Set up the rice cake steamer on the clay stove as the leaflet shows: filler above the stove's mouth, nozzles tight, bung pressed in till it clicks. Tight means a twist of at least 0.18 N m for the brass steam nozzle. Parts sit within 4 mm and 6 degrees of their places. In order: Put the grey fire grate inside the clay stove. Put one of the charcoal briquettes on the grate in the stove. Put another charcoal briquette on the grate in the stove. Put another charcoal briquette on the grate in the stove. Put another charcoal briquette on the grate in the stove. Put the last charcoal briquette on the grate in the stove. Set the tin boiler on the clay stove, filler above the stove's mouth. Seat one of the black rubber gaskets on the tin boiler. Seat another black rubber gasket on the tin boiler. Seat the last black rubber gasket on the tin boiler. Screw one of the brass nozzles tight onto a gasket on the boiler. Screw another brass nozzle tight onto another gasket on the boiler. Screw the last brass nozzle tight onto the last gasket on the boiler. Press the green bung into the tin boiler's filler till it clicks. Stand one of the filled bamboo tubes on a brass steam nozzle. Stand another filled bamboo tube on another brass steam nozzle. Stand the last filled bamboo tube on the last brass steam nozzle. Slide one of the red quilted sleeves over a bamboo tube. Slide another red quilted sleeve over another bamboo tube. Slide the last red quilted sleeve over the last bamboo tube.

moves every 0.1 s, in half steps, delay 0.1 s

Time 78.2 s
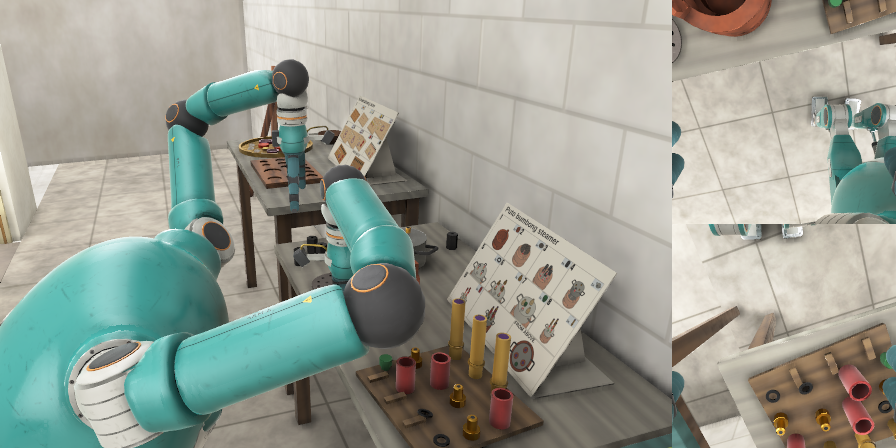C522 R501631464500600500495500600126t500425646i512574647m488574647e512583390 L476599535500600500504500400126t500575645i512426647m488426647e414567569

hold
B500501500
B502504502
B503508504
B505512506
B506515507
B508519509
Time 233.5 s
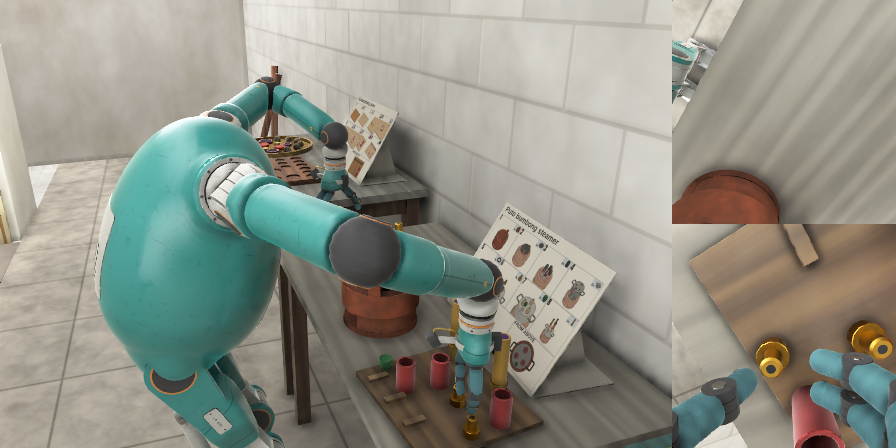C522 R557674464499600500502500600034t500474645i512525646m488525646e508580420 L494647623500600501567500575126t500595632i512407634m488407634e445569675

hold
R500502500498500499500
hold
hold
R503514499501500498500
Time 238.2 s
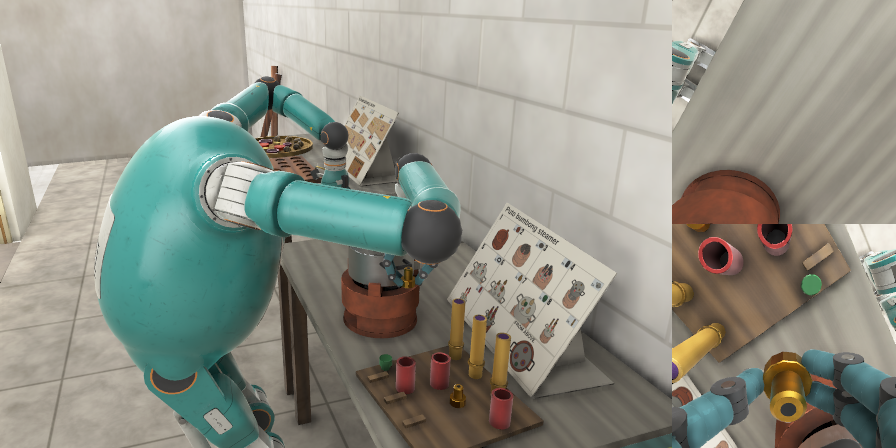C522 R534642527498600500400498510023t500480645i512519646m488520646e534586452 L494647623500600501567499575126t500595632i512407634m488407634e445569675

R469458583500450500500
R470458581502450501500
R470458581501450503500
R471458583500450500500
R471460583500450500500e505468596
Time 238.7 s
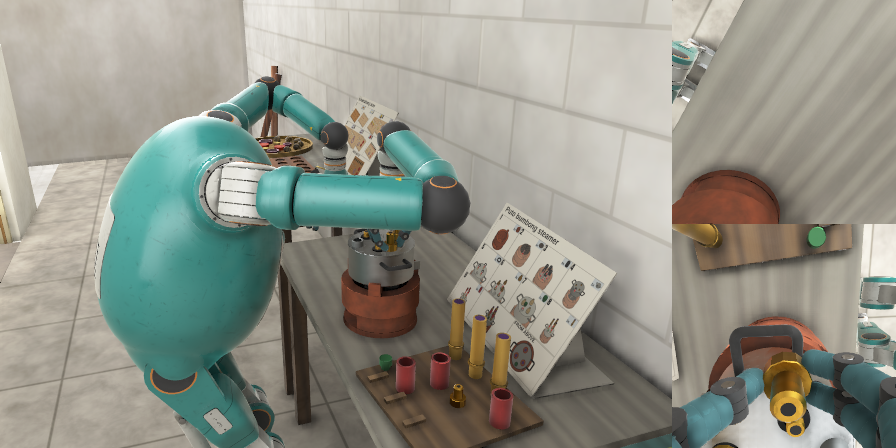C522 R526630549498600499407498463023t500480645i512519646m488520646e541584477 L494647623500600501567499575126t500595632i512407634m488407634e445569675

R469462583500450500500e497450588
R468470584502452501500e490456589
R468484584502452501500
R473518569499454502500
R483540551500460500500
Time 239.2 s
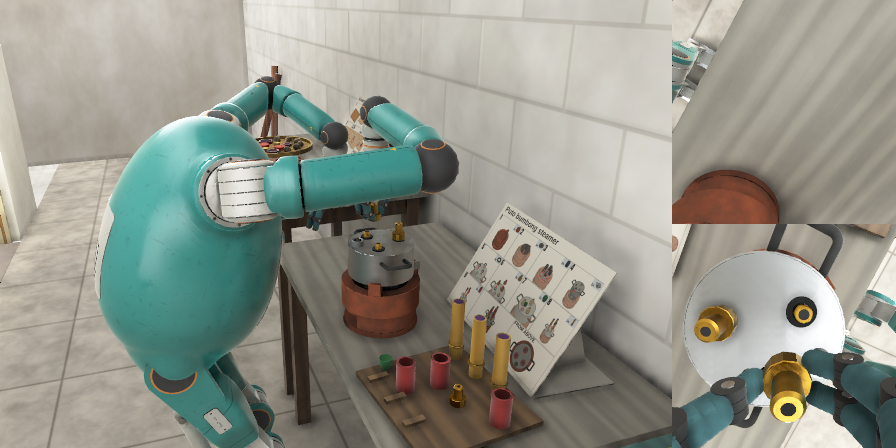C522 R518622572498600498433497426023t500480645i512519646m488520646e540575502 L494647623500600501567500575126t500595632i512407634m488407634e445569675

R491546527502470501500
R495538511502478501500
R499522502501488498500
R500508500501496498500
hold
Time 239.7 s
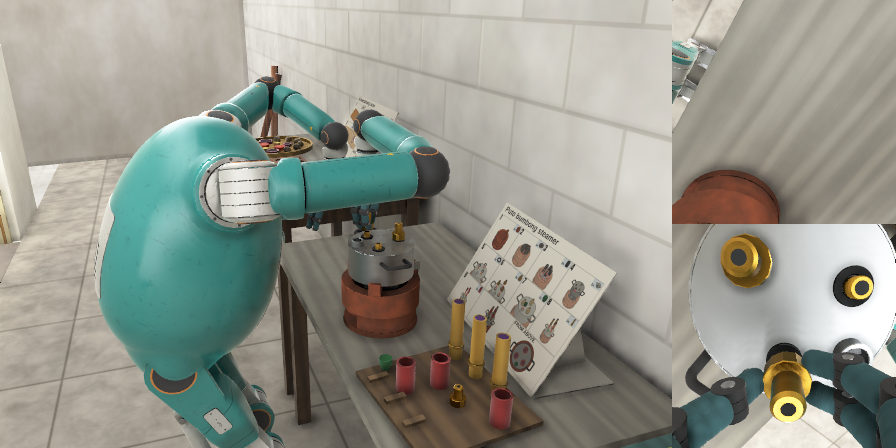C522 R515632579499600497455497411023t500480645i512519646m488520646e539581510 L494647623500600501567500575126t500595632i512407634m488407634e445569675

hold
R500500500
R499504502502500501500
R497508501503500499500
R497508501503500499500
R500508500
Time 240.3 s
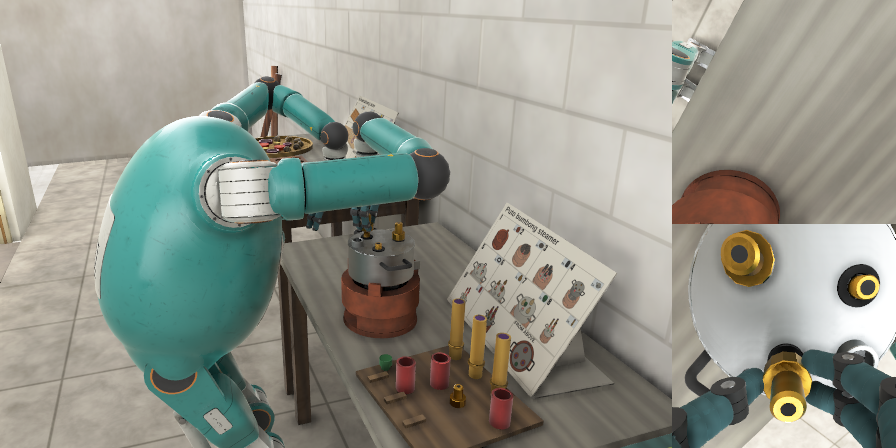C522 R515633579500600498455498411023t500480645i512519646m488520646e539582509 L494647623500600501567500575126t500595632i512407634m488407634e445569675

R500508500
R500508500
R500508500
R500508500
R500508500
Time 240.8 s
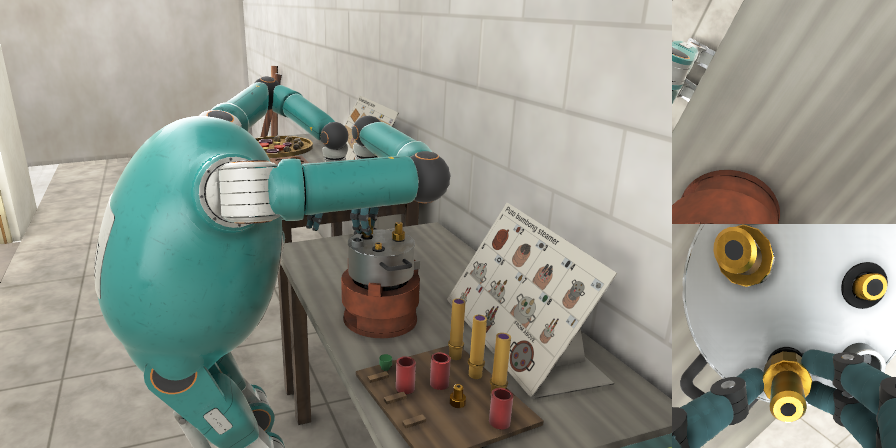C522 R515635579500600499455499411023t500480645i512519646m488520646e539583509 L494647623500600501567500575126t500595632i512407634m488407634e445569675

R500508500
R500506500
hold
R500506500
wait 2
R500506500500524500500t500518493i500485495m500484495
R500506500498560499500
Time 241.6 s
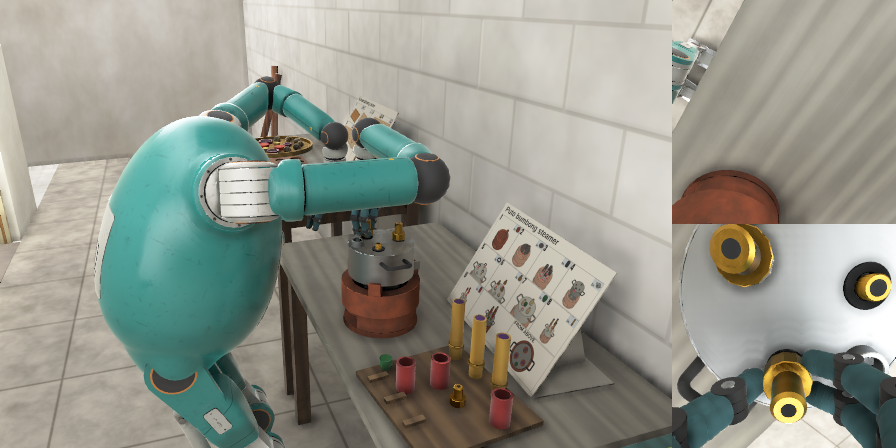C522 R515636579500600499455499411023t500480645i512519646m488520646e539583509 L494647623500600501567500575126t500595632i512407634m488407634e445569675

R501506498498584499500i500484494m500484494
R501506498500592500500t500519492
R501506498501592498500
R498506499499592497500
R498506499499594497500
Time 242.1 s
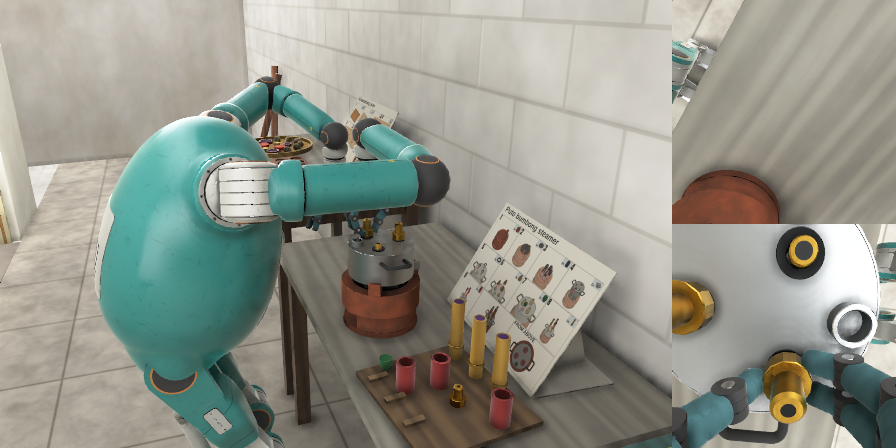C522 R515636579500600499408500461022t500480645i512519646m488520646e539584508 L494647623500600501567500575126t500595632i512407634m488407634e445569675

R498506499500594500500
R498506499500594500500
R498506499498592499500
R498506499498592499500
R498508499500594500500
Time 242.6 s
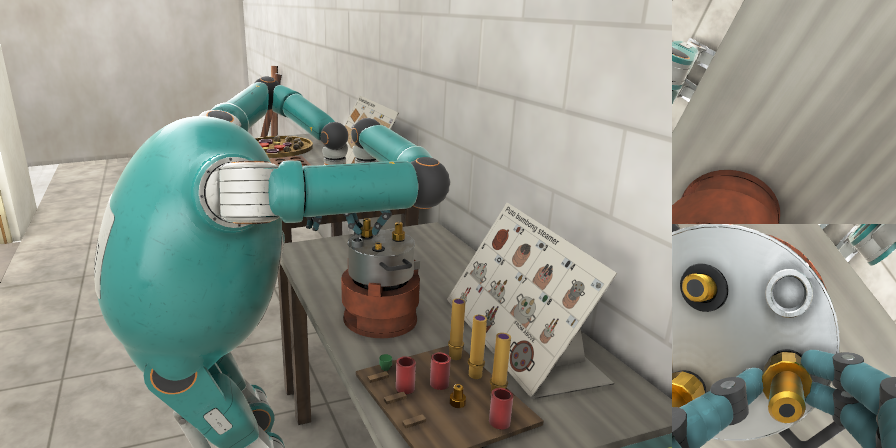C522 R515636579500600499410501544022t500480645i512519645m488519645e539586509 L494647623500600501567500575126t500595632i512407634m488407634e445569675

R498508499500594500500
R498506499498592499500
R498508499498592499500
R498508499498594499500
R500506500498594499500
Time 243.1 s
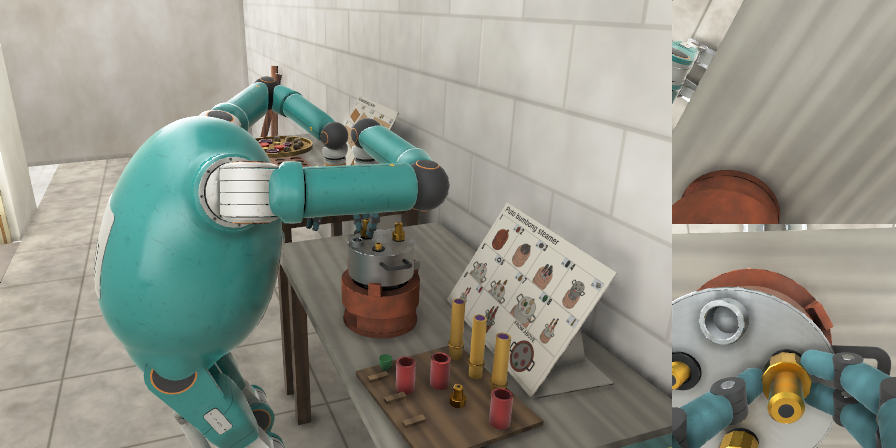C522 R514636579500600499474501596022t500480645i512519645m488519645e539587509 L494647623500600501567500575126t500595632i512407634m488407634e445569675

R500506500498594499500
R500508500500592500500
R500508500500592500500
R500506500498594499500
R499506502498594499500
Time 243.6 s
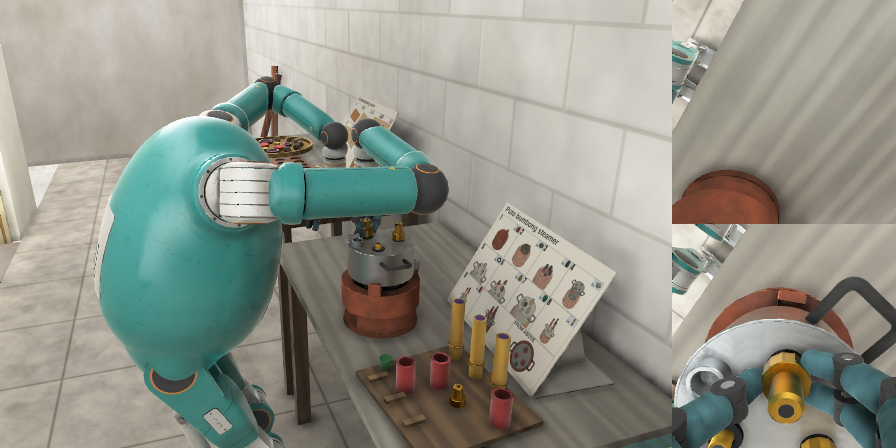C522 R514636579499600499555501583022t500480645i512519645m488519645e538589509 L494647623500600501567499575126t500595632i512407634m488407634e445569675

R499508502498594499500
R500508500500594500500i500486495m500485495
R500506500498592499500
R500508500498592499500
R502508501498594499500
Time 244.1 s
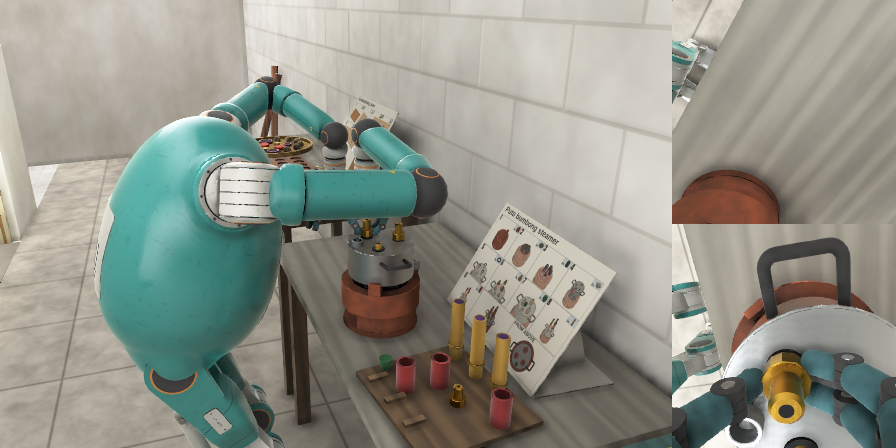C522 R514636579499600499599501513022t500480645i512519645m488519645e538591509 L494647623500600501567499575126t500595632i512407634m488407634e445569675

R502508501498594499500
R502506501498594499500
R502506501498592499500
R502508501500566500500
R500508500500530500500
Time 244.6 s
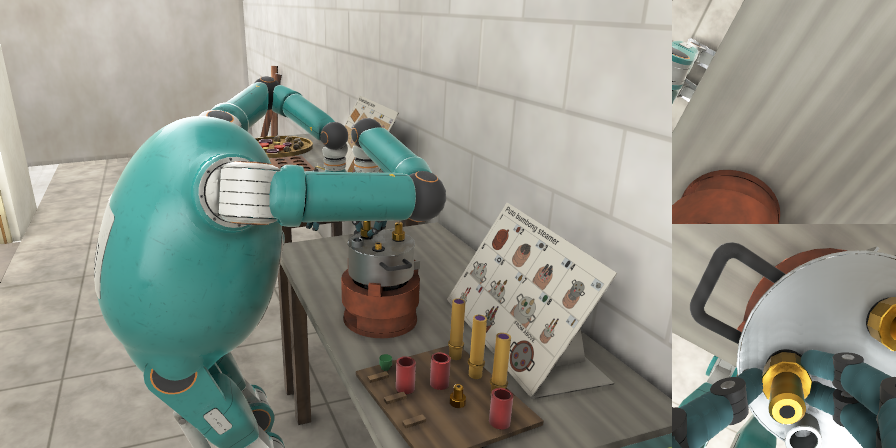C522 R514637579499600499575500434022t500480645i512519645m488520646e538593510 L494647623500600501567500575126t500595632i512407634m488407634e445569675

hold
hold
R500506500t500513495i500490497m500490497e503492499
R500504500t500503499i500498499m500497499e503484497
R500502500t500499500i500501500m500501500e503482497
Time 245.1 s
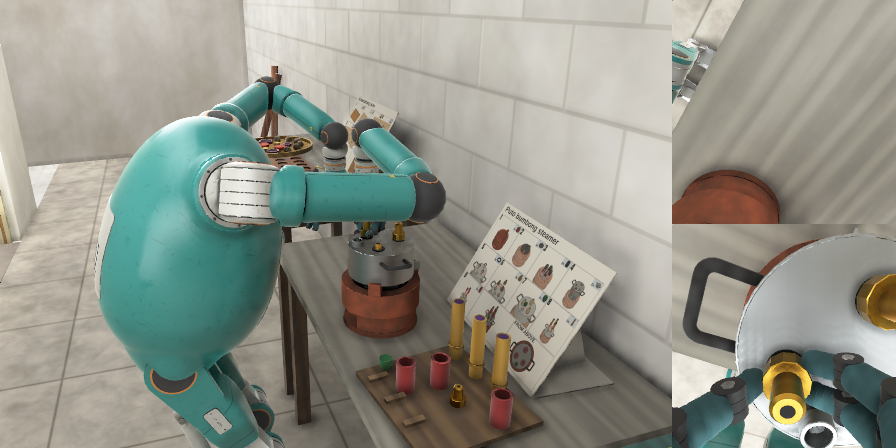C522 R514637580499600499566500425023t500480645i512519645m488520646e538592510 L494647623500600501567500575126t500595632i512407634m488407634e445569675

R500502500500492500500t500498500i500502500m500502500e503484497
R501500498500452500500t500497500i500503500m500503500e502488496
R501498498502408501500t500497500
R499498497502388501500
R499502497502384501500t500498500i500501500
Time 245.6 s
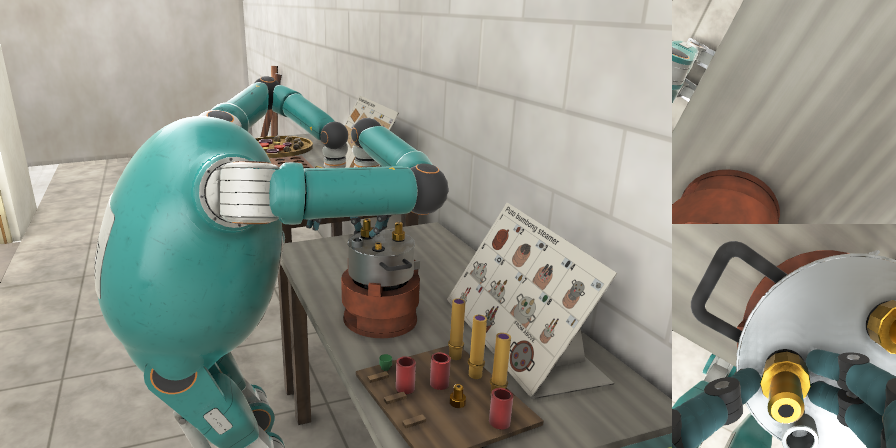C522 R514636579500600499588500452030t500476645i512523646m488523646e538589509 L494647623500600501567499575126t500595632i512407634m488407634e445569675

R500500500502382501500i500502500m500501500
R500498500500382500500i500502501m500502501
R501500498500382500500t500499501i500502501
R501500498500382500500
R501502498500382500500t500499500e503490497
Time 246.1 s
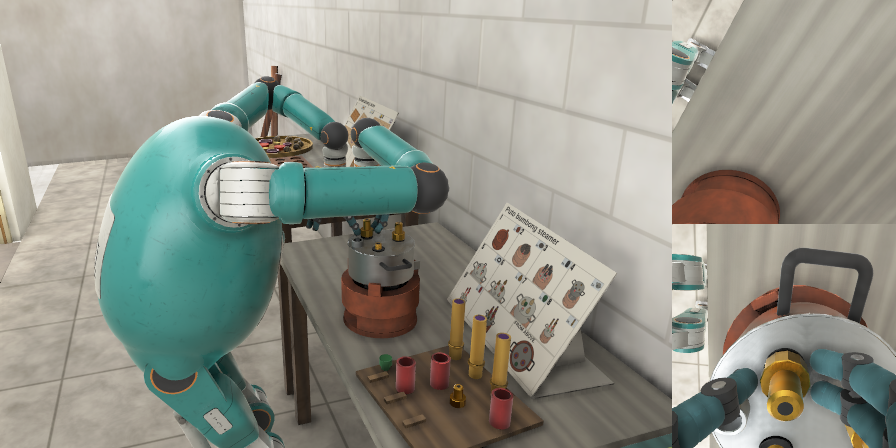C522 R514636579500600500583500555034t500474645i512525646m488525647e538588509 L494647623500600501567499575126t500595632i512407634m488407634e445569675

R500500500500382500500
R502500501500382500500
R502498501502382501500
R502500501502384501500
R500500500500382500500
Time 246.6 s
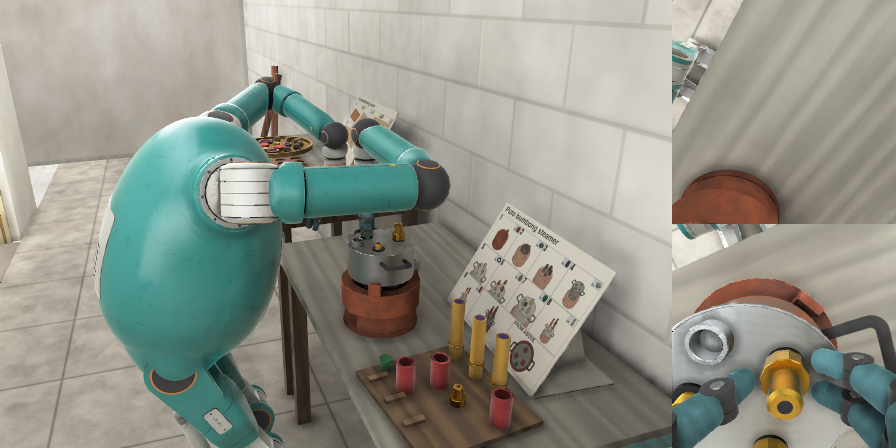C522 R515636579500600500489500599036t500473645i512526647m488526647e539587508 L494647623500600501567499575126t500595632i512407634m488407634e445569675

R499500502500382500500
R499502502500382500500
R500502500500382500500
R502500501500382500500e499490502
R502500501500382500500
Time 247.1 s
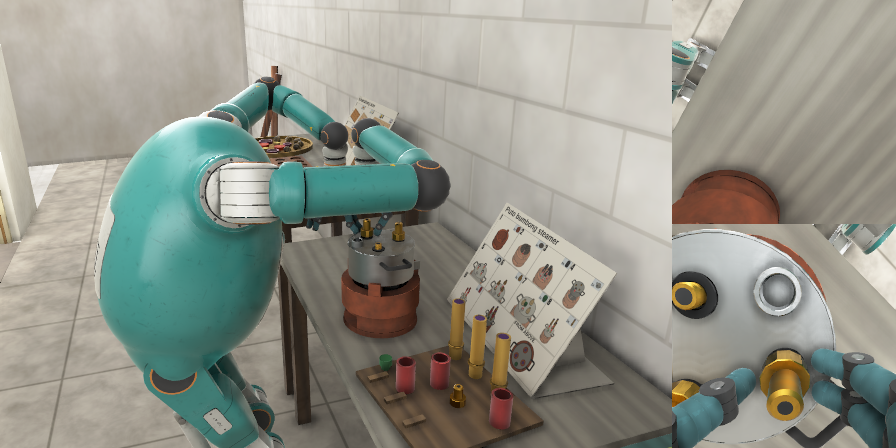C522 R515636579500600500407500536036t500473645i512526647m488526647e539587508 L494647623500600501567499575126t500595632i512407634m488407634e445569675

R499500502500382500500
R499502502500384500500
R500500500500384500500
R500500500500382500500
R498500499500382500500t500504500i500496500m500495500
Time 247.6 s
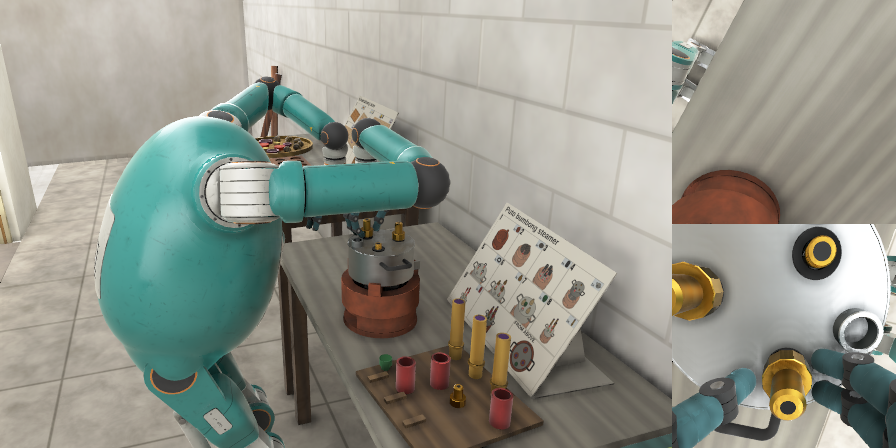C522 R515636579500600500425500434036t500473645i512526647m488526647e539585509 L494647623500600501567500575126t500595632i512407634m488407634e445569675

R497500501500382500500i500495500
R499500502500390500500t500504500i500495500m500495500
R500500500500432500500t500504500i500495500m500495500
R500500500500474500500t500504500i500495500m500498500
Rt500504501i500500499m500500499e501492498
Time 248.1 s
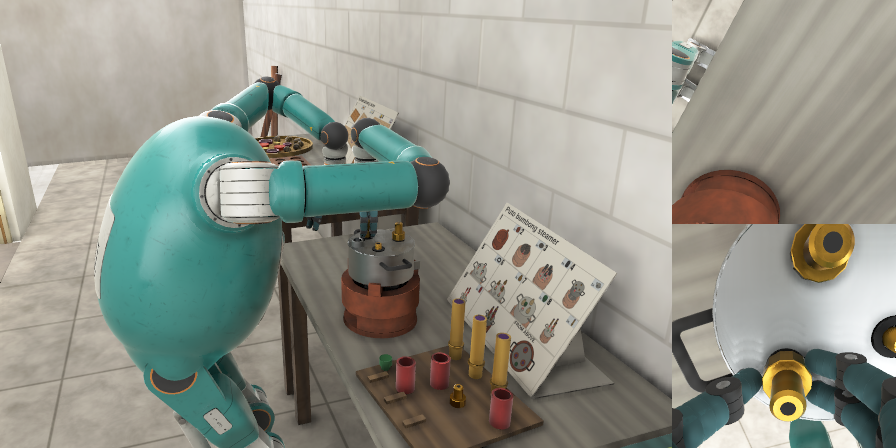C522 R514636579500600499510499400027t500478645i512521647m488521647e539585509 L494647623500600501567500575126t500595632i512407634m488407634e445569675

Rt500507498i500494498m500494498
Rt500514495i500488496m500487496
Rt500520491i500482494m500482494
R500500500500506500500t500519491
R502504501500538500500t500520491i500483494m500482494
